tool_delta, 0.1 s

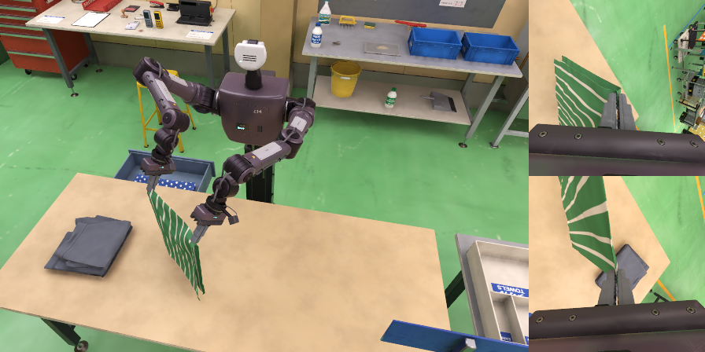R -413 994 897, -38 87 -32, -66 -50 -56, 3. L -216 996 673, -50 75 -43, -57 -66 -49, 2. Base. Camera 2217, 1 72 70, 100 -1 0

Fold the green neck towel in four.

R500500500500500500502 L500500500500500500498 B500500500
